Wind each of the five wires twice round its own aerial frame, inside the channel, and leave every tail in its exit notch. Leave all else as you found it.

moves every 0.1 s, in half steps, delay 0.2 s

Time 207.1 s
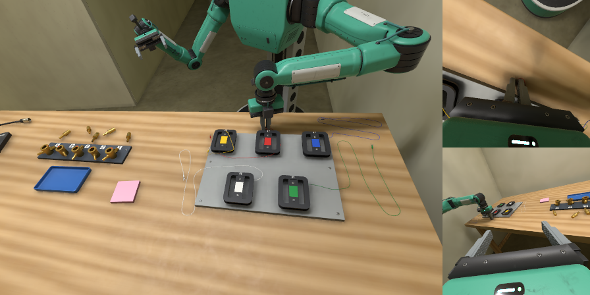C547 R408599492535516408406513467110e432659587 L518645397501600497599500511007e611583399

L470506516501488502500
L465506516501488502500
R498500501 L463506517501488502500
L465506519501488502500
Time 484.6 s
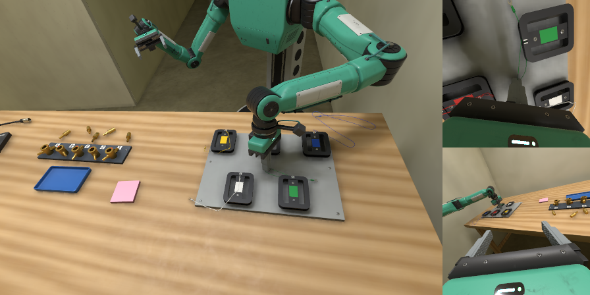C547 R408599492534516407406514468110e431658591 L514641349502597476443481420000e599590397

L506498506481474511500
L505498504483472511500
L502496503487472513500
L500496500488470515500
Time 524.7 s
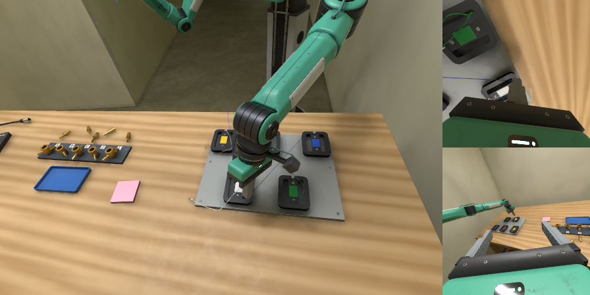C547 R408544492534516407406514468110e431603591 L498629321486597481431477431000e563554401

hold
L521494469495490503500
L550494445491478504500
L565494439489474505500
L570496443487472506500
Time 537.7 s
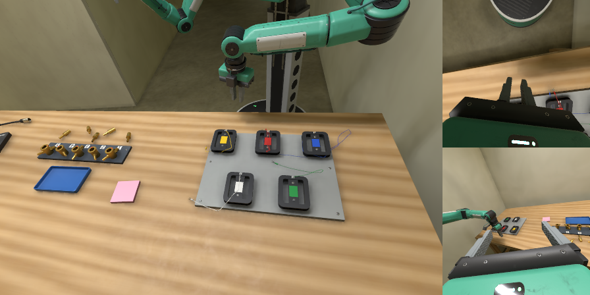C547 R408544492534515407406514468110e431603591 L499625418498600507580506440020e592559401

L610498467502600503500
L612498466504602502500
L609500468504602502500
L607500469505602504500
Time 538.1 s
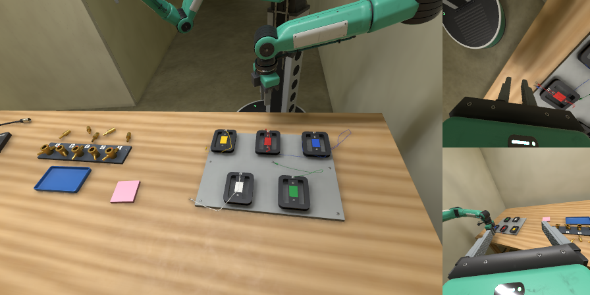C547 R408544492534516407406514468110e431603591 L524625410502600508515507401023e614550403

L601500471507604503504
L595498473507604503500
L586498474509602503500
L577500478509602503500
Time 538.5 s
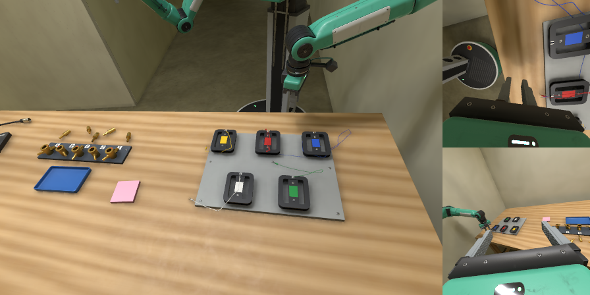C547 R408544492534516407406514468110e431603591 L548625403506599508441510420026e632540409

L567500482511602505500
L555498485511600505500
L543498488512598504503
L527498494509582503500
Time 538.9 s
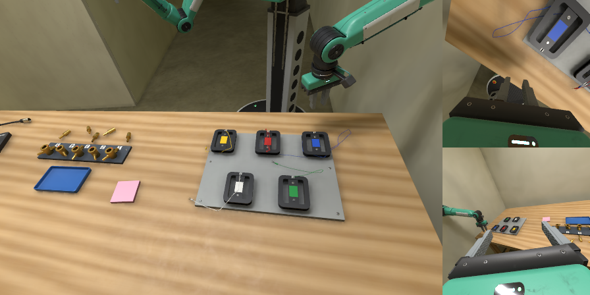C547 R408544492534516407406514468110e431603591 L565625398510599509402511486027e642533415

L513498498507564503500
L507498500506544501500
L503498501503526501500
L501498502503512501500
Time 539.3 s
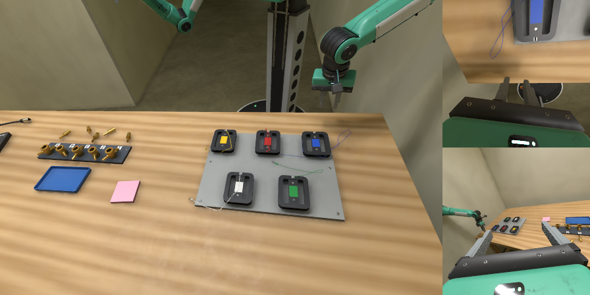C547 R408544492534516407406514468110e431603591 L572625396513599510412507547030e644531417

L499498503500504500500
L499498503500502500500
hold
hold
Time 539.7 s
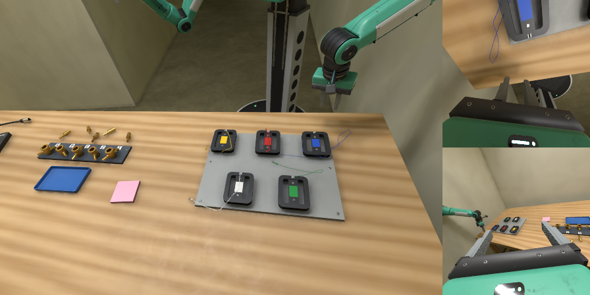C547 R408544492534516407406514468110e431603591 L572625396514599510419506558030e644532417

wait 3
L499496503
hold
L499498503
hold
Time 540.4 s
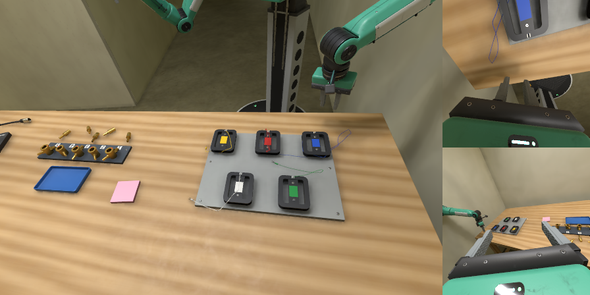C547 R408544492534516407406514468110e431603591 L572625396514598510419505558030e644532417

hold
L513506458496512505490
L523518420491522508487
L522530425491518508500
L515536447494512506500
L508530468495508503500
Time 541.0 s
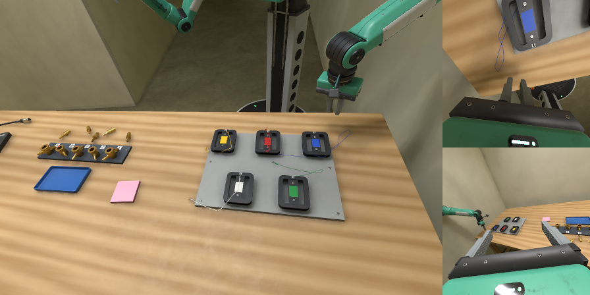C547 R408544492534516407406514468110e431603591 L575627387512599506424505565017e644532417

L504518485497508502497
L502508496
L502502499498502501500
hold
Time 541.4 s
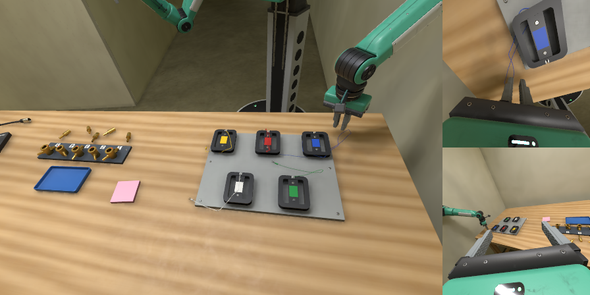C547 R408544492534516407406514468110e431603591 L577634379509600503429505570014e643533416

hold
hold
L511504512497506499496
L522512519496512498500
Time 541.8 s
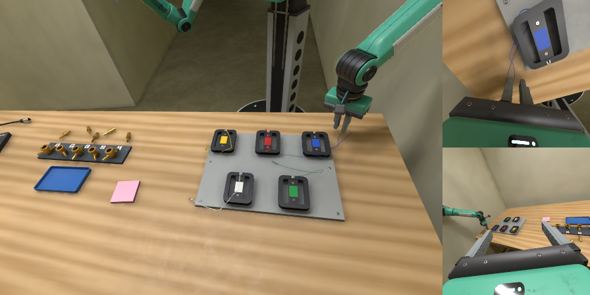C547 R408544492534516407406514468110e431603591 L577634378509600502430505571014e643533416

L526516521496514498500
L525516519497512499500
L516518513497508499500
L506520506
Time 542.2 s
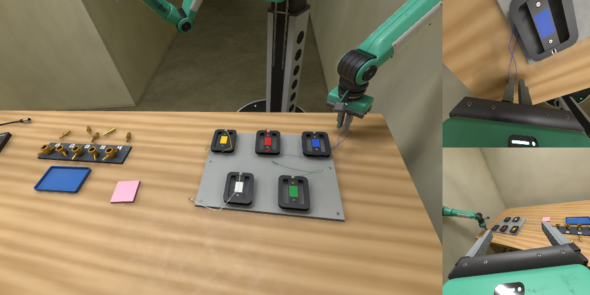C547 R408544492534516407406514468110e431603591 L582637382510600499436507577010e645532418

L502522503
L503520501
L501516502
L501510502
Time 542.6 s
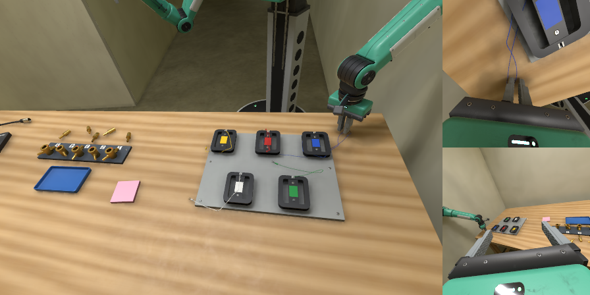C547 R408544492534516407406514468110e431603591 L583642382510599498438508578010e645533418

hold
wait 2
L499498503500500500490
hold
hold
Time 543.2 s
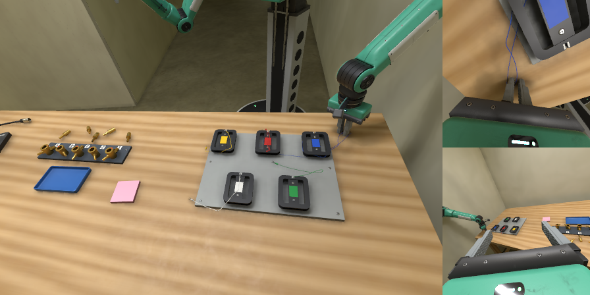C547 R408544492534516407406514468110e431603591 L583644382510599498438508578010e644534417

hold
hold
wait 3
L502486506503500498500
L501474509505500497500
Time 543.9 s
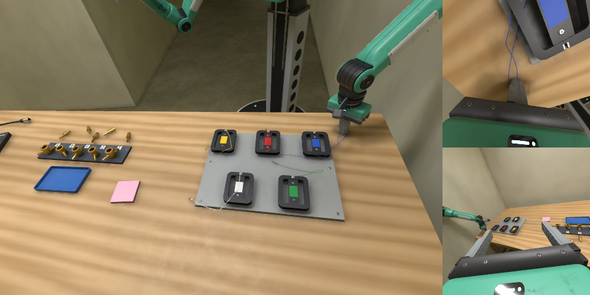C547 R408544492534516407406514468110e431603591 L583644382510599498438508578000e644534417

L499470510505500497500
L501474512504500495500
L500484507502500496500
hold
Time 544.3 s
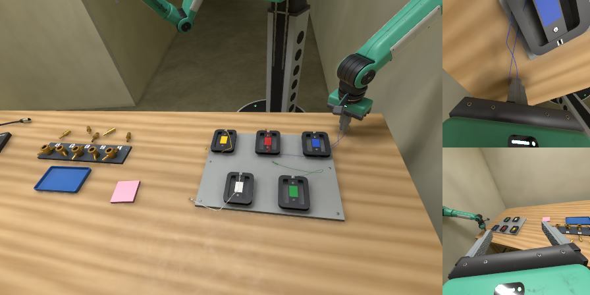C547 R408544492534516407406514468110e431603591 L583640384513599501438507578000e645533418

L499498503
hold
hold
L503498505
L506498508
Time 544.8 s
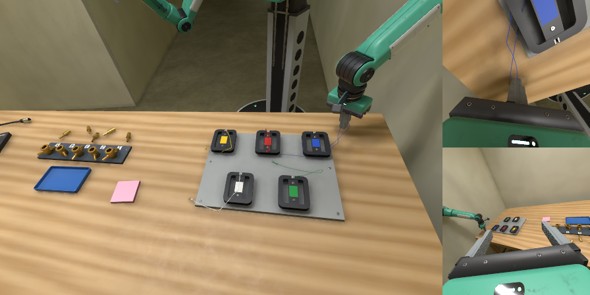C547 R408544492534516407406514468110e431603591 L583639384514599502438507578000e645533418

L507498510
L507496510
L507496510
L507498510
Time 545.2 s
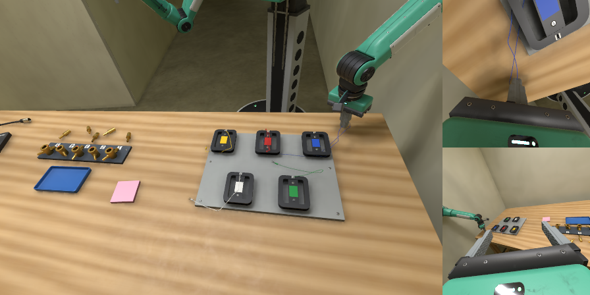C547 R408544492534516407406514468110e431603591 L584639386514599502438507578000e645532418

L507498510
L506498508
L506498508
L507498510
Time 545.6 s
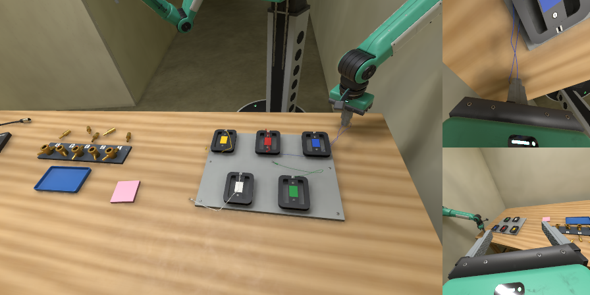C547 R408544492534516407406514468110e431603591 L586639387514599502438507578000e646531419

L508498512
L508498512
L499498503500500500500
hold
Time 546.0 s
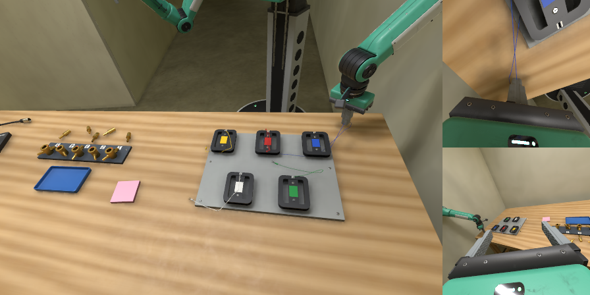C547 R408544492534516407406514468110e431603591 L586638388513599501438507578000e647530420

hold
hold
L502498503502500499500
hold
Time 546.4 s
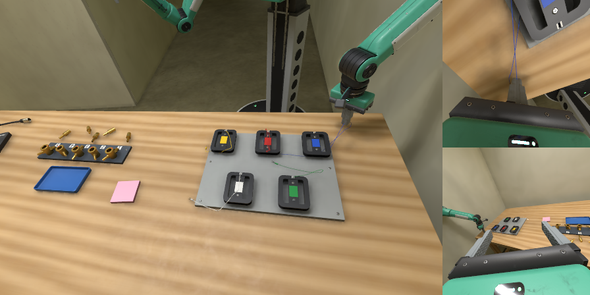C547 R408544492534516407406514468110e431603591 L586638388513599501438507578000e647530420

L499498506
L482500519504498502500
L460502534508498504500
L445502537509496506500
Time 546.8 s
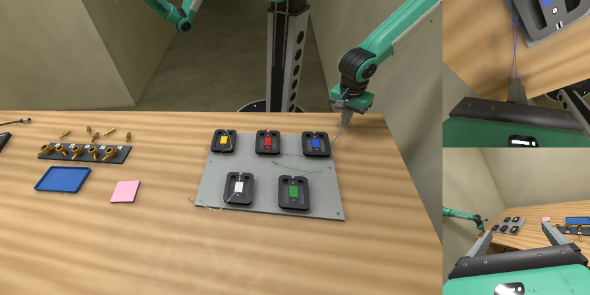C547 R408544492534516407406514468110e431603591 L586639389513599502438506578000e647530419

L437500532508496509500
L435498524508496512500
L430498518507496514500
L428500504506494520500
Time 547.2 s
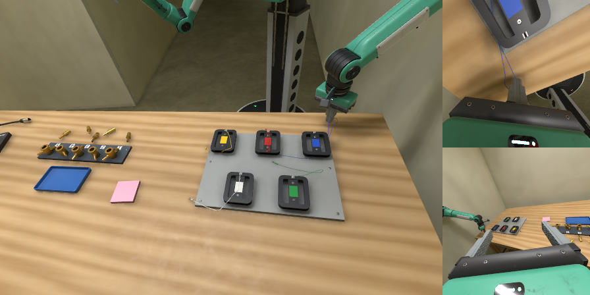C547 R408544492534516407406514468110e431603591 L573639395507599508436498577000e644534417

L431500491507494522500
L442502486505494518500
L456502481503494515500
L475500488502498511500
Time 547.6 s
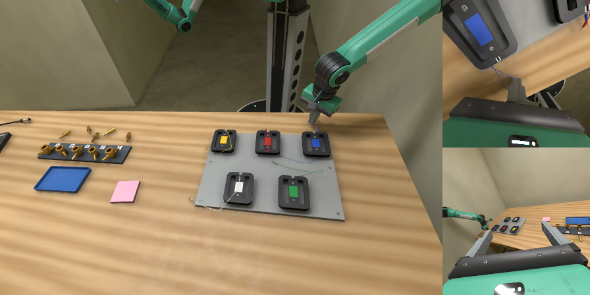C547 R408544492534516407406514468110e431603591 L559640394493599513434485574000e639539414

L492498498501500504500
hold
hold
L498502504
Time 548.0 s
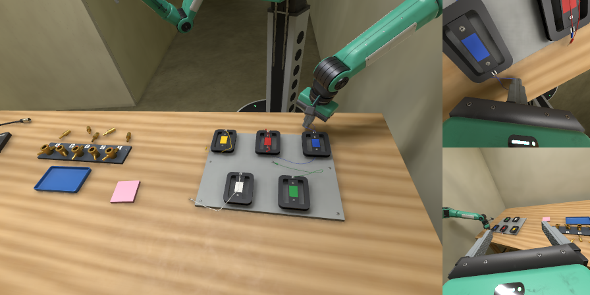C547 R408544492534516407406514468110e431603591 L554641391487598514433481572000e637541413

L499508506
L501512504
L501512502
L501512502
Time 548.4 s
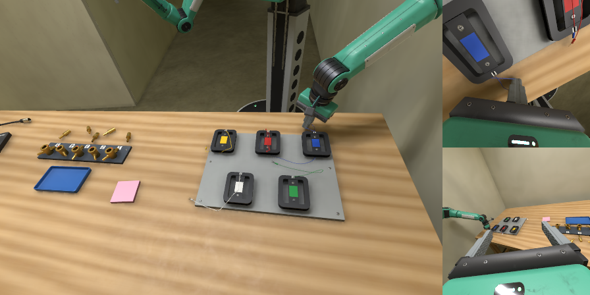C547 R408544492534516407406514468110e431603591 L554642391487598514433481572000e636542413

L503510501
L503506501
L501504502
hold
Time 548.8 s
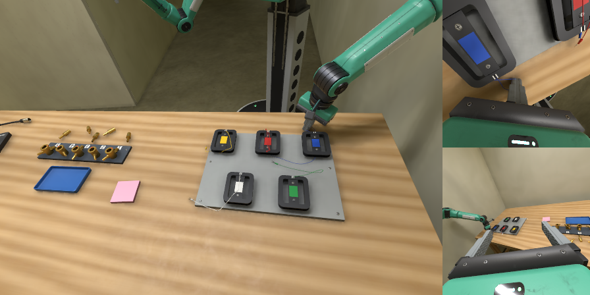C547 R408544492534516407406514468110e431603591 L555645391487598514433481572000e636543412

hold
L498498504500500500510
L496498505
hold
L499500503500498500500
